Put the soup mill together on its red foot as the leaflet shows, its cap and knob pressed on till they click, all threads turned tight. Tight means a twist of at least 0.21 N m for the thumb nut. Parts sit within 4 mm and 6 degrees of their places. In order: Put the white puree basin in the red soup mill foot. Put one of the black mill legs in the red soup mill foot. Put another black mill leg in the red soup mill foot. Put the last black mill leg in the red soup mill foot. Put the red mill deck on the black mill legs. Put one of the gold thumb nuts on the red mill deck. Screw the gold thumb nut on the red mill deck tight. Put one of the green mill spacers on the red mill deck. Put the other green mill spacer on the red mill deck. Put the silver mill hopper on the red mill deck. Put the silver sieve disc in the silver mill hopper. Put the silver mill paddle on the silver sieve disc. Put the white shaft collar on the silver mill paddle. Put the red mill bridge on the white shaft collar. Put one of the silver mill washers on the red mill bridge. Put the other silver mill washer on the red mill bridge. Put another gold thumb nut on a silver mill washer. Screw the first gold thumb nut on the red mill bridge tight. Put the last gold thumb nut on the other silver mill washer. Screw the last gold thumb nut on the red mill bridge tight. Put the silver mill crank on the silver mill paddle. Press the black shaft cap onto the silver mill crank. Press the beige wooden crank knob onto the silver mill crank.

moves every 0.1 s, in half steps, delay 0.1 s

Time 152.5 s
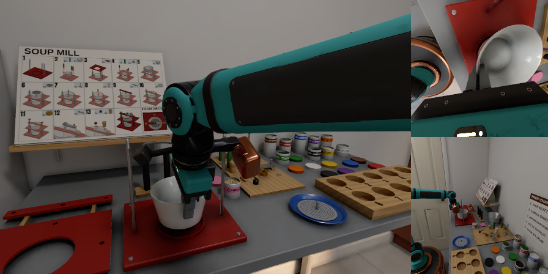C515 R490570352492598521466478591004

R503530501
R502524499
R502512499
hold
hold
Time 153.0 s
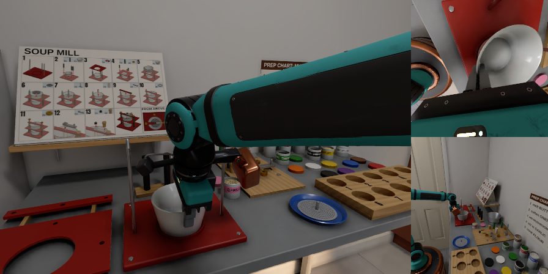C515 R490575352491597521466477591004

R502500499500500500518
hold
hold
hold
R499498498
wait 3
R504470492
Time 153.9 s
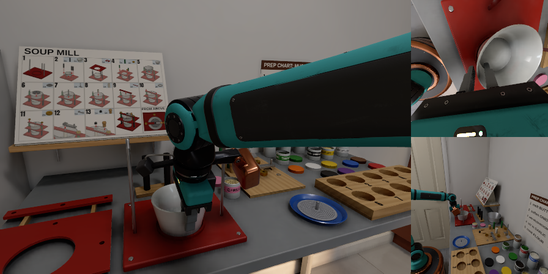C515 R490575353491597521466477591022

R506438486
R508402479
R508382479
R508372487
R505374503503496497500
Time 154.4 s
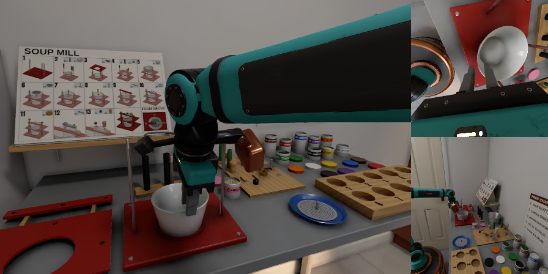C515 R491562350491597521466477591022

R499406542511486488500
R493442584519476479500
R489480619525468471500
R487502632525464467512
R488512636527464464500
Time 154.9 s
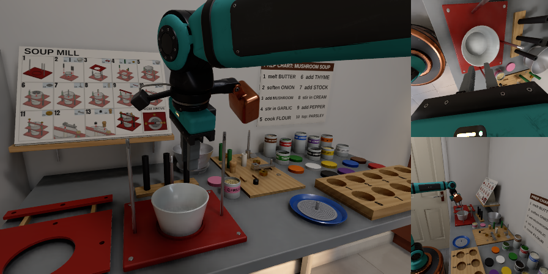C515 R490543364499595531451473583023

R488516636526464463500
R488516636525464461500
R488516636523466459500
R488516636523466459500
R488514636520468458500
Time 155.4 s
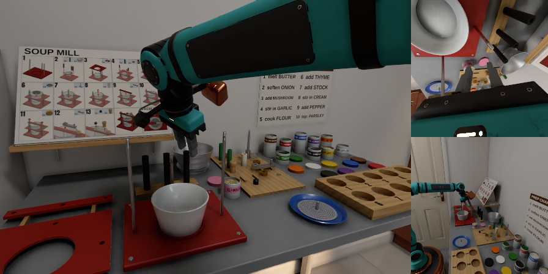C515 R487546390513588547426477563034

R489514631520470458500
R488514623519472459500
R491518599515478466500
R495520571511484474500
R498516540
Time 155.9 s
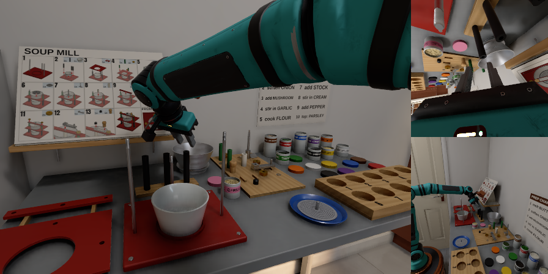C515 R484550419526574562410496543034

hold
R501500504502498499500
hold
hold
hold
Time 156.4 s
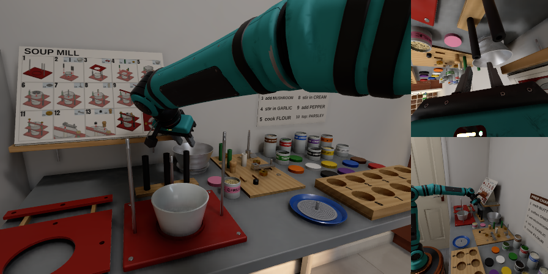C515 R484552422527571564408499540034

hold
R504498499
hold
hold
R504498499
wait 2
R503524497
R503548497499500498500
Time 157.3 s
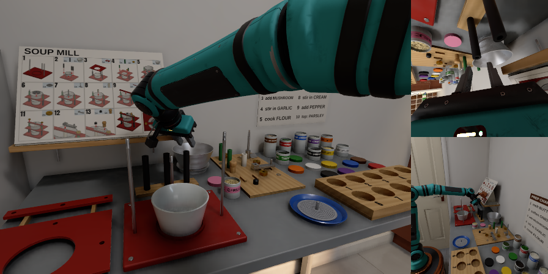C515 R484553422527571565408499540034

R503558497
R501546497
R501524497
hold
hold
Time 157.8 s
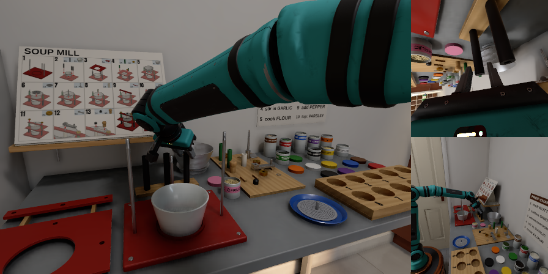C515 R484562422528571564408500540034

R503498497500500500466
hold
hold
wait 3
R502466499
R501434496
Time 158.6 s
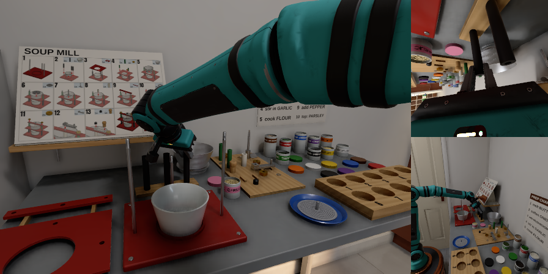C515 R484562422528571564408500540019

R498398482500494500500
R493386463501488502500
R487384439499478503500
R481390420499470503500
R478398408498464501500
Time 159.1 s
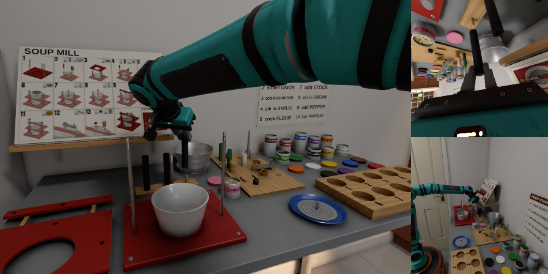C515 R482541415522572566405500532019

R477402405500464500500
R477404407500464500500
R480414414503468501500
R486452433503474501500
R490494455503482501500
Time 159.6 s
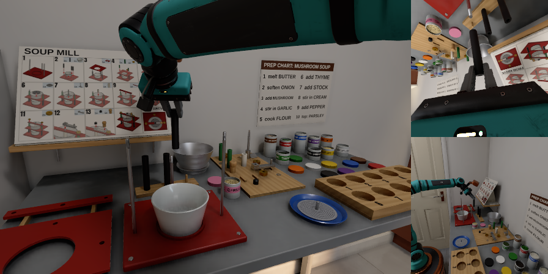C515 R477521396505571570400500507019

R495516478
R499512490
hold
hold
hold
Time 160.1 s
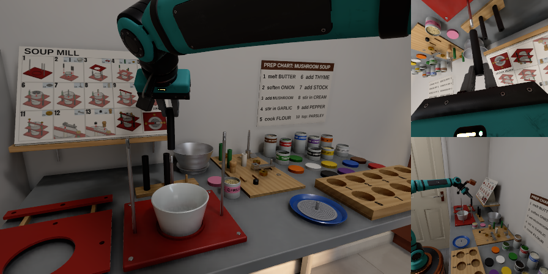C515 R476523392501571571400500501019

R501510497
R501522497
R501526496
R501518497
R501512497
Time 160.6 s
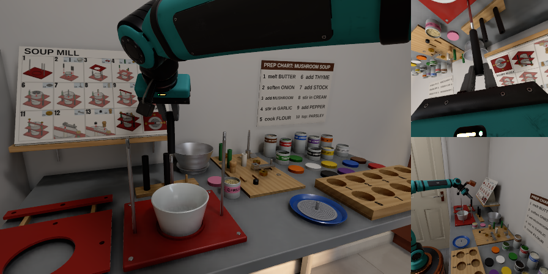C515 R476526392501571571400500501019

R501510497
hold
hold
hold
R504520499
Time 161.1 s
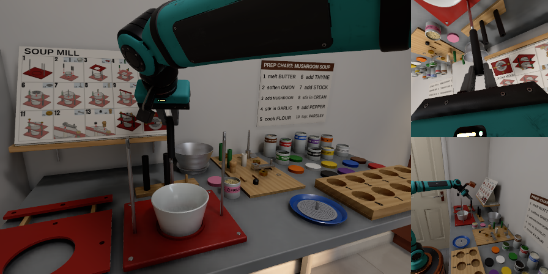C515 R476528391501571570400500501019

R504544499
R502566499
R501572497
R501574497
R501574497
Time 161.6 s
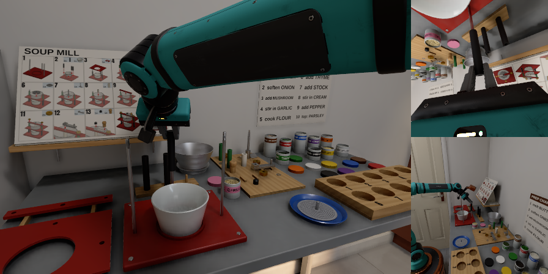C515 R476541392501571571400500501019

R501574497
R501574497
R501570497
R503562497
R503548497
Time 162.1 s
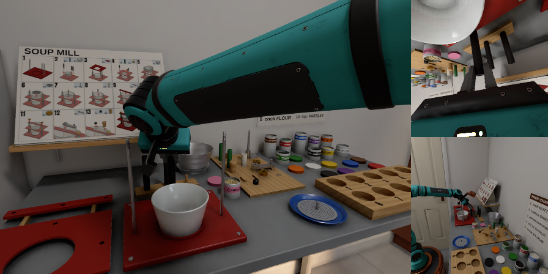C515 R476556392501571571400500501019

R502530499
hold
R501504497
hold
hold
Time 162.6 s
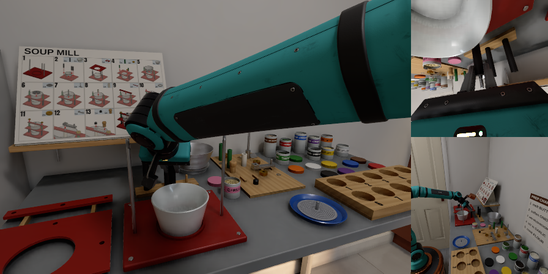C515 R476561392501571571400500501019

R501500497498500501513
hold
R502498499
hold
hold
hold
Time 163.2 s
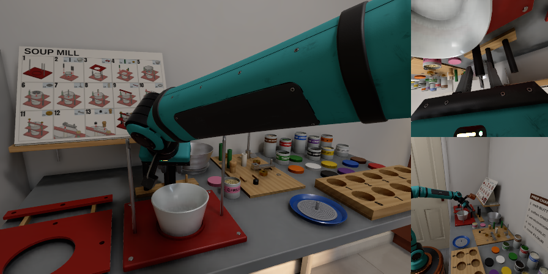C515 R476562392501571570400500501032

R501474475
R500446454500498500500
R496406447497492499500
R490384461494484500500
R475376495491476499500
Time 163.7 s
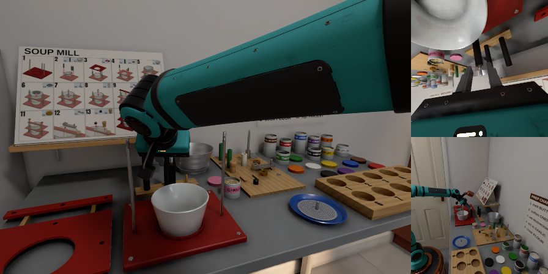C515 R476552385499572570400500499032

R462378526489472499500
R446394556491474499500
R433412580494478500500
R423436595496482499500
R420460598496482501500
